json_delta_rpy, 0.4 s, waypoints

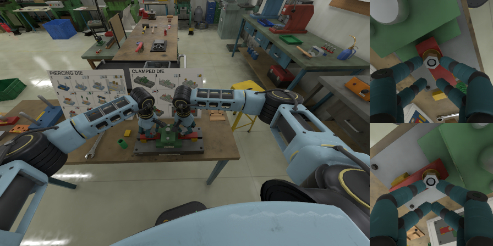R 475 -126 107, 5 -5 -100, 70 71 0, 11, tips 18 -14 130, 19 13 130, -19 7 127, -19 -6 127. L 510 42 106, 5 7 -100, -73 69 1, 23, tips 19 19 131, 19 -20 131, -19 -14 130, -19 15 130. Base. Camera 127 -22 624, 59 -17 -79, -28 -96 0

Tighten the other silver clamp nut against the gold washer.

{"right": {"position": {"x": -8.1, "y": -3.9, "z": 0.6}, "rotation": {"roll": 0.0, "pitch": 0.0, "yaw": -25.0}, "grip": 0.00, "thumb": {"thumb_x": 0.0, "thumb_y": 3.2, "thumb_z": -0.9}, "index": {"index_x": 0.0, "index_y": -3.2, "index_z": -1.0}, "middle": {"middle_x": 0.0, "middle_y": 3.5, "middle_z": 1.6}, "ring": {"ring_x": 0.0, "ring_y": -3.5, "ring_z": 1.6}}, "left": {"position": {"x": -14.7, "y": 5.0, "z": 0.3}, "rotation": {"roll": -0.4, "pitch": 0.0, "yaw": 45.5}, "grip": 0.24, "thumb": {"thumb_x": 0.0, "thumb_y": 2.0, "thumb_z": 0.0}, "index": {"index_x": 0.0, "index_y": -2.5, "index_z": 0.1}, "middle": {"middle_x": 0.0, "middle_y": -6.5, "middle_z": 1.4}, "ring": {"ring_x": 0.0, "ring_y": 4.8, "ring_z": 1.2}}, "base": {"forward": 0.0, "left": -0.1, "turn_left": 0.0}}
